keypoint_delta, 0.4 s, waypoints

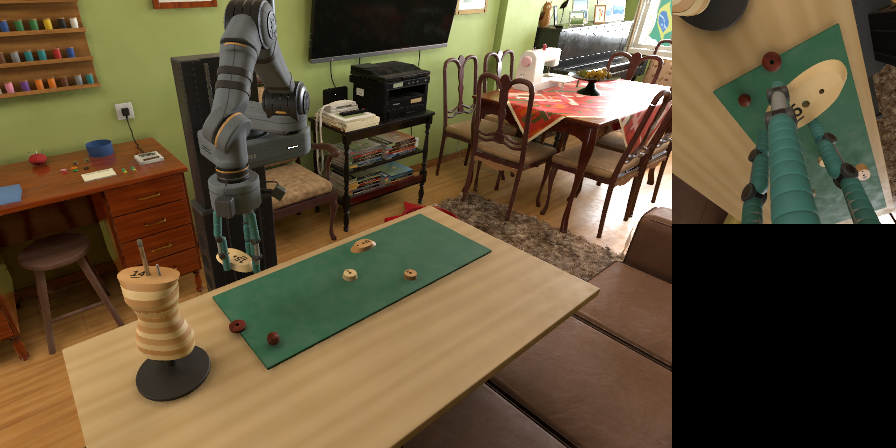R -205 539 795, 0 100 -1, -79 0 61, 60. Base. Camera 1526, 0 49 87, 100 1 0

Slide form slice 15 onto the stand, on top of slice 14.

R459444465455501480545501522 B500500500
